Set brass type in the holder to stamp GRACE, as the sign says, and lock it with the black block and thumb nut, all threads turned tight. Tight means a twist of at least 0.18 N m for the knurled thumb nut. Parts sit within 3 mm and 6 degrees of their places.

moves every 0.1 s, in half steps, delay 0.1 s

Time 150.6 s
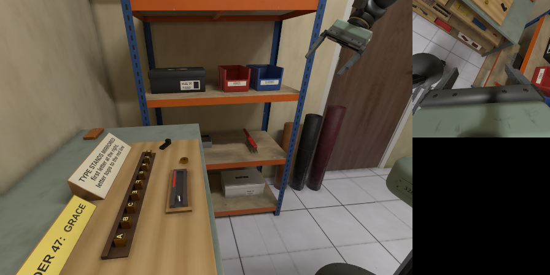C526 R595517417444583500442461572110e648432336

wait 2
R500506504504496498500
R498516508510490492500
R496524514514482488500
R493532520520476485500
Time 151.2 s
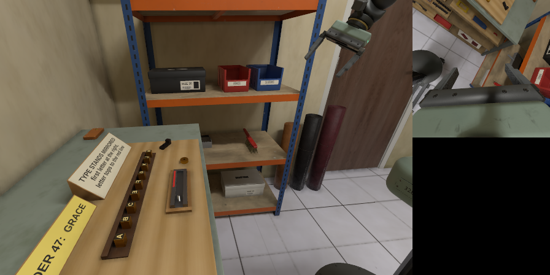C526 R595519418446584502439460568110e647432337

R491540526527468481500
R489546528533460477500
R485550534537452473500
R479552537541442469500
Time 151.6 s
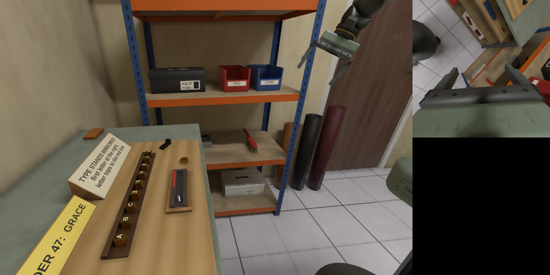C526 R593527423458590507419459543110e642433342

R473552541545434465500e449508528
R465550545549424461500e439510524
R453546545551416460500e433514520
R441542544553408456500e429518516
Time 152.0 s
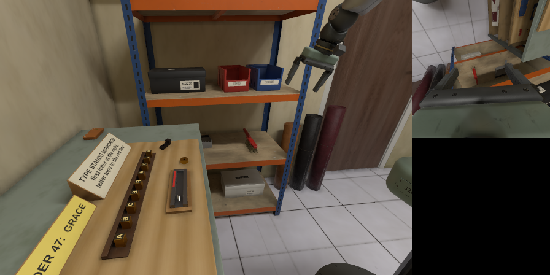C526 R587539432475594522404478484110e631435349

R425536538555400454500e424520508
R407530529557394452500e418524500
R391524517560388450500e416528489
R374520500560386450500e415532481
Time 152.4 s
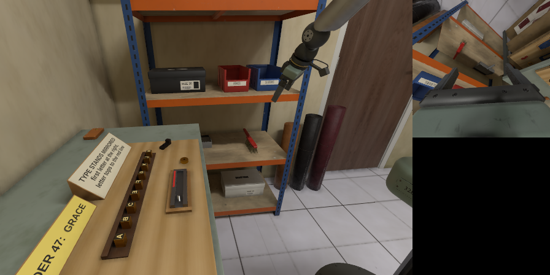C526 R571547441482588545443528423110e614439352

R362518482562384450500
R353518460562382450500
R348520433563382452500e421542452
R351522411563384456500
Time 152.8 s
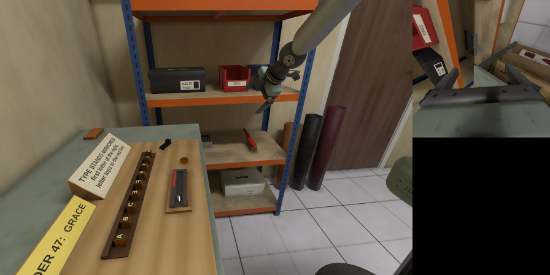C526 R541551437465572560535569436110e596447346

R359524392563388460500
R372530372561392466500e444544434
R386534359557396472500e456542437
R408534357553402476500
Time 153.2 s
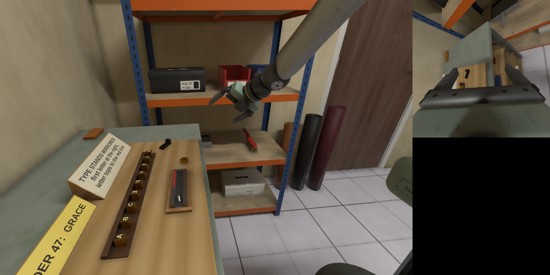C526 R510557414437561548576560524110e581457332

R426536356551408480500
R444538360544416485500
R462536371538424489500
R475532385534434493500
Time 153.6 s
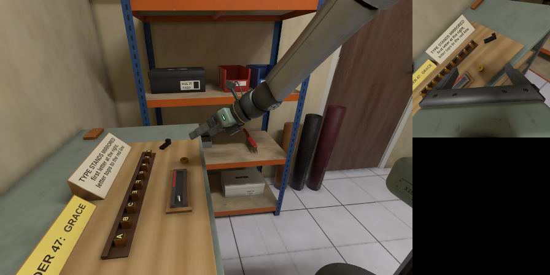C526 R492565382422559520543527586110e574466318

R485530402528444495500
R492526420520456495500
R496518440514466496500e495516474
R499512460510478498500
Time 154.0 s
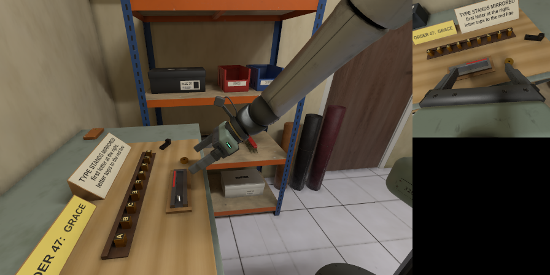C526 R489572359421561498502505600110e572471309

R501506480504490500500
R500502494500496500500
hold
hold
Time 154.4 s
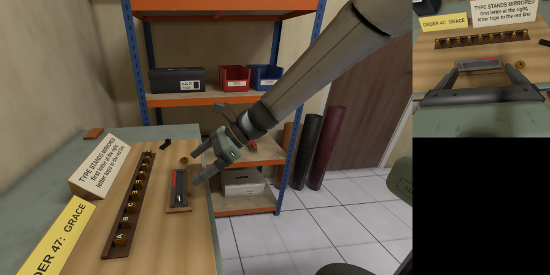C526 R489573354422562493491500600110e572473306

hold
R482500503500500502490
R458500507500500502470
R434502512500500502500
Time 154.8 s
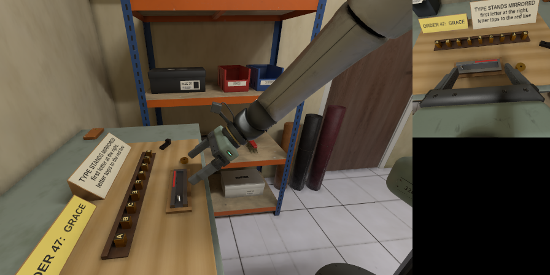C526 R486573354421561492490500600093e571474306

R415500517500500504477
R401500519500500504500
R397500519500500504481
R401506519500500504500
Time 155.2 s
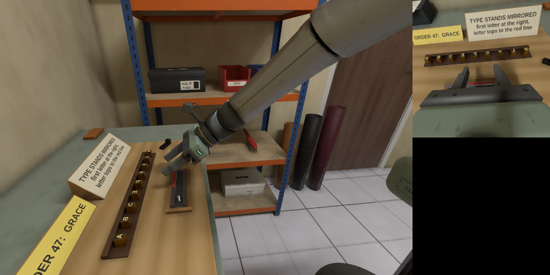C526 R466574358420559492490500600043e564481312

R413512515500500504495
R440516510
R468518505500500502500
R486512504
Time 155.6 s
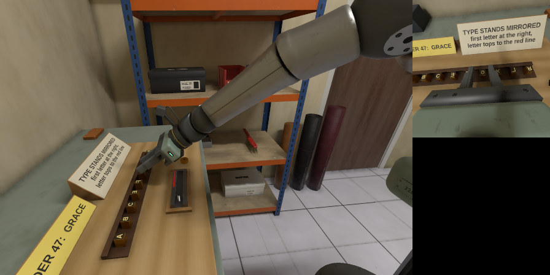C526 R450577361419558492490500599033e558492319

hold
R500500500
hold
R500502500
R500510500
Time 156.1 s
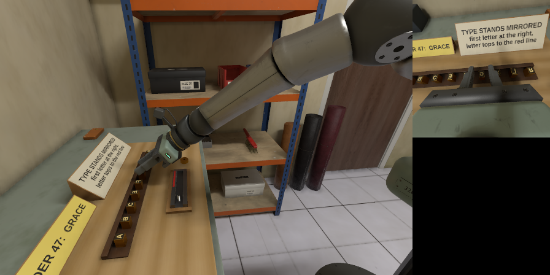C526 R449578361419558492490500599033e557494320

R502520500
R502522500
R500518500
R498510500
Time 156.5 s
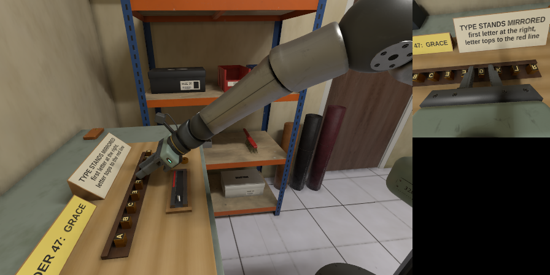C526 R449582361419558492490500599033e556496320

R500506500500500500477
hold
hold
hold
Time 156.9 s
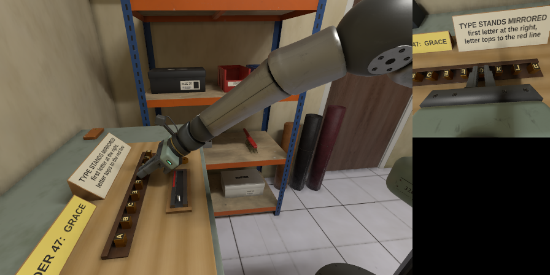C526 R449583361419558492490500599014e555497320

R500498500
R502480500500500500496
R510458500500500500505
R540456503
R570468506
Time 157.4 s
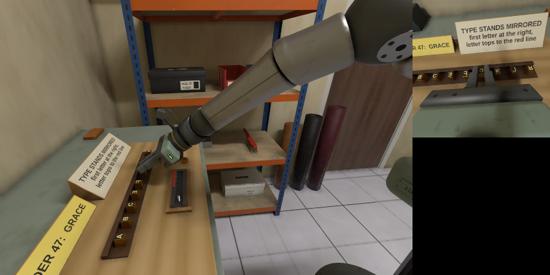C526 R451577361419558492490500599013e557494319

R594482509
R604496509
R586506509
R556512504
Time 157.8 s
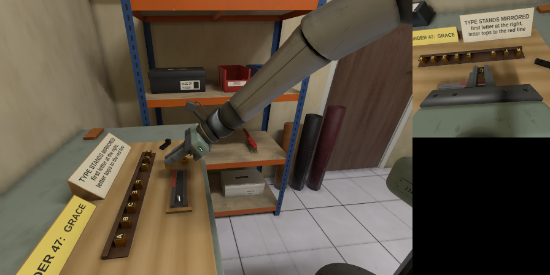C526 R471574363419557492490500600013e563482315

R528510503
hold
hold
hold
R498510500
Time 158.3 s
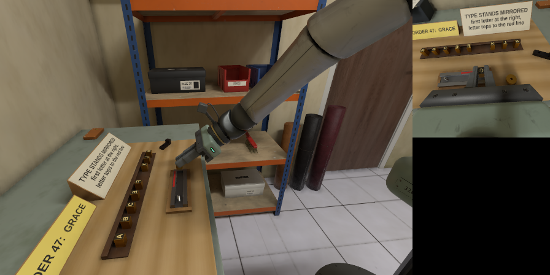C526 R477575363419558492490500599013e564480314

R498520500e490522494
R500524500
R500520500500500502500
R500514500
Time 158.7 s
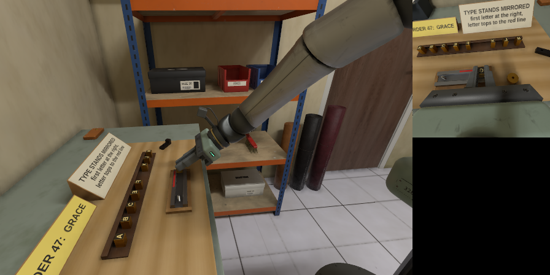C526 R476579363419558492490500599013e563484314

R498510500
R500506504
hold
R500502504
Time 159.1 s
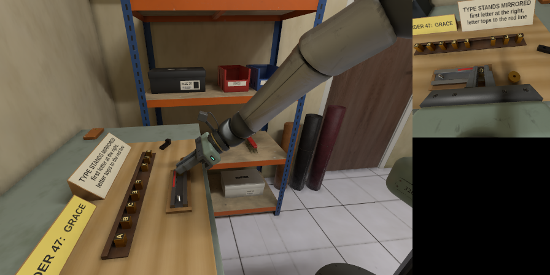C526 R476581364418557492490500599013e561486314

hold
R500500500
hold
R500500500500500500510
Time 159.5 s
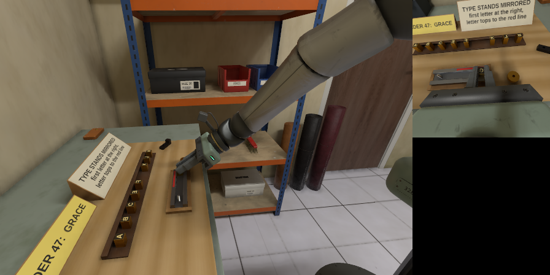C526 R476582364418557492490500599013e561486314

R500500500500500500505
R500498500
R500482500
R498466502
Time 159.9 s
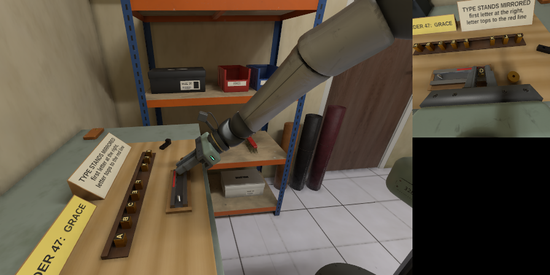C526 R476581364418557492490500599018e561486314

R488466512
R471476525500500500505
R451484547
R434490560500500500505
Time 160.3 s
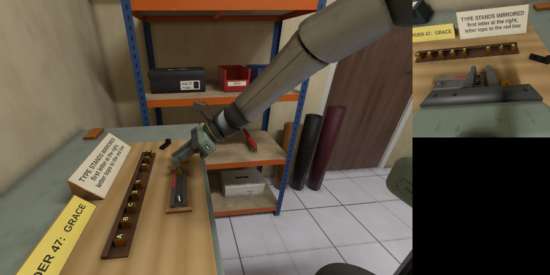C526 R472575368418557492490500599023e562483316

R422498570500500502500
R420500572500500502504
R424504568500500502500
R434510560
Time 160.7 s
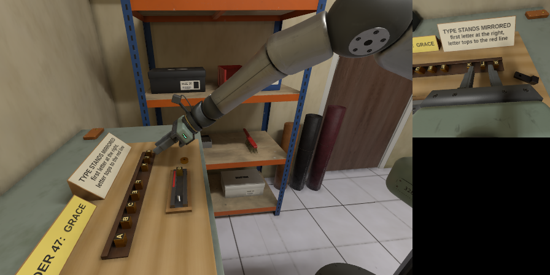C526 R455574383418557492490500599032e557492330

R453518543500500502500
R473522525
R490514510
hold
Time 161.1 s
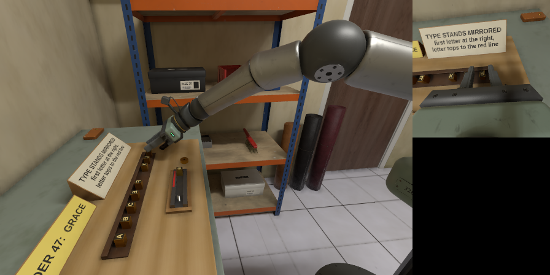C526 R446578391418556491490500599032e553503341

R500500500
hold
R498502500
R498510500
R500520500
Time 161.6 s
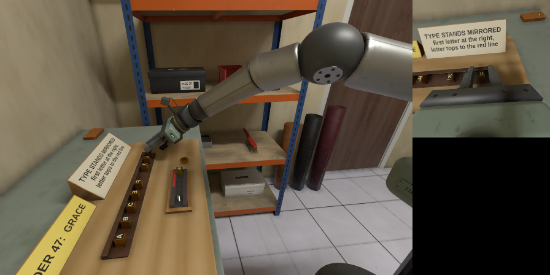C526 R446578392417556492490500599032e553504341

R500520500
R500516500
R500512500
R500508498500500500477
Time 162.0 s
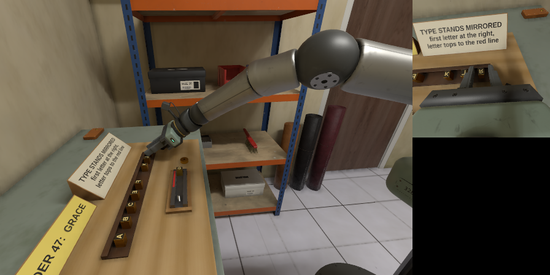C526 R446582392417556492490500599032e552507342

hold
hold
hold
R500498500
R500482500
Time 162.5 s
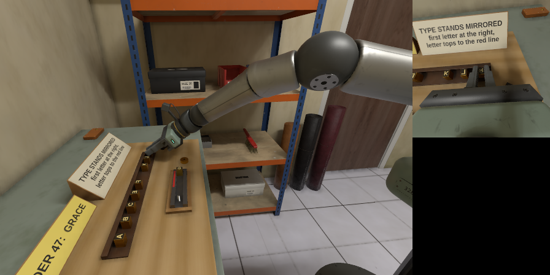C526 R446583391417556492490500599013e552507342

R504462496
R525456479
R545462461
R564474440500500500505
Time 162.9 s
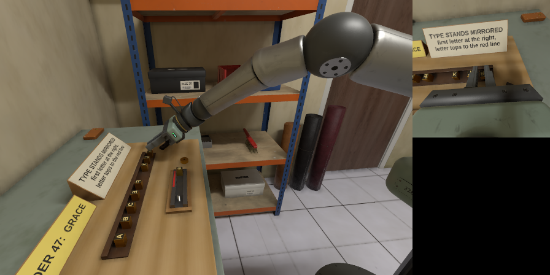C526 R449575388417556492490500599009e554501339

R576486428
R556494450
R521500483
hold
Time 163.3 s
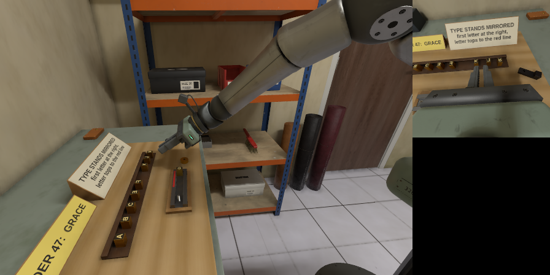C526 R462572377417555492490500600009e559487326

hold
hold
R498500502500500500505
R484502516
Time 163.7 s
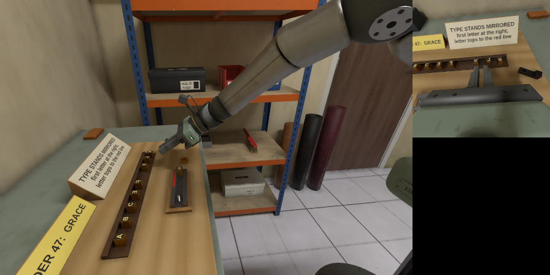C526 R462573377417556492490500599011e559487326

R465506533500498500510
R446510550500496500500
R438514556500496498503
R451520545500496498500
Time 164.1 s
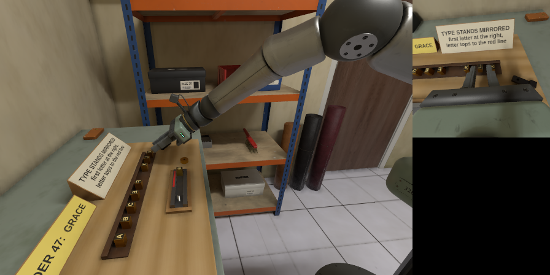C526 R453574385418556490488500599027e556494333

R469524527
R486516512
hold
hold
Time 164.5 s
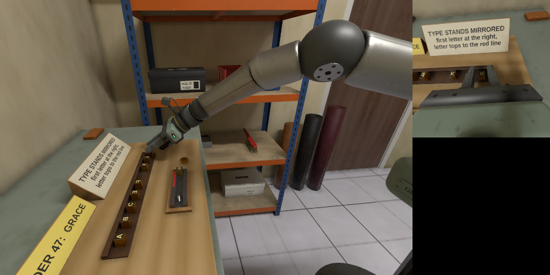C526 R447578390418557489486500599027e553503341

hold
R500510500
R500518500
R500520502
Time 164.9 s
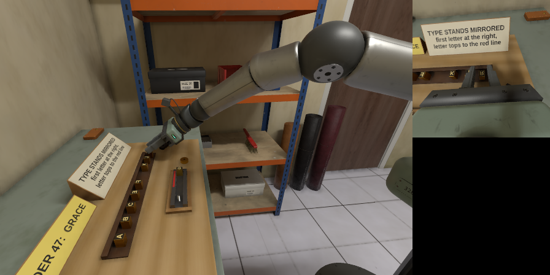C526 R447579390418556489487500599027e553503341

R500516500500500502500
R500512500
R500508500500500500482
hold
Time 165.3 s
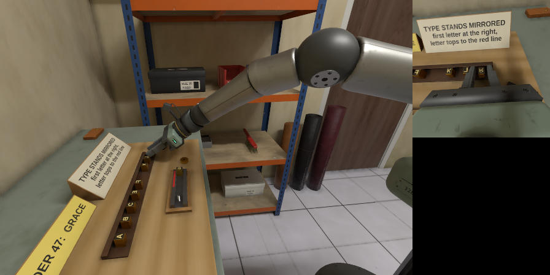C526 R447583390418556489487500599027e552506342

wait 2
R500498500
R502482498
R506462496
R521456481
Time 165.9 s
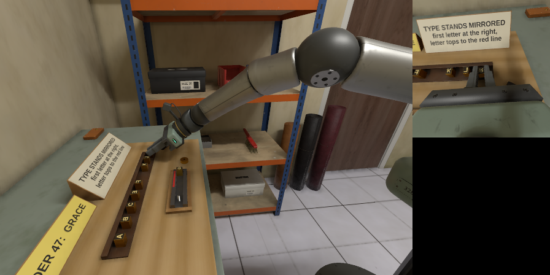C526 R447582390418556489487500599013e553505342

R541464463
R562474442
R578484430500502500500
R584494424
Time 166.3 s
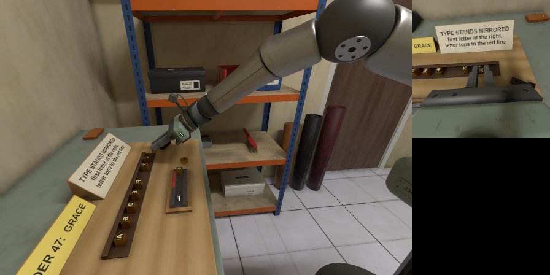C526 R456573383418556489487500599013e556492333

R586500423498502498500
R586502423e536454431
R584504422500502500500e536462431
R578514428
